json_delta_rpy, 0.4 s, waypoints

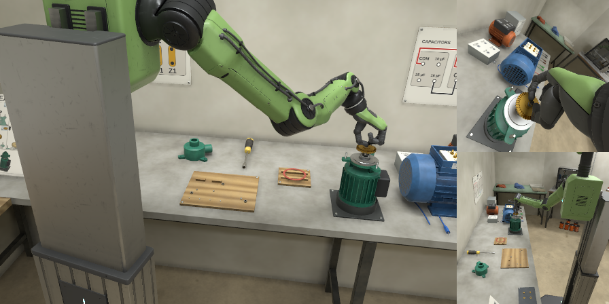R 519 -565 215, -1 0 -100, 20 -98 0, 0, tips 9 37 106, 25 52 108, 7 45 74, -10 41 66. Base. Camera -685 -543 767, 83 31 -46, 35 -94 2

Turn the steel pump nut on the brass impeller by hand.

{"arm": {"position": {"x": -0.6, "y": 0.4, "z": 0.6}, "thumb": {"thumb_x": 6.6, "thumb_y": 3.9, "thumb_z": -1.7}, "index": {"index_x": -3.2, "index_y": -4.5, "index_z": -2.3}, "ring": {"ring_x": 0.0, "ring_y": 0.0, "ring_z": -0.8}}}
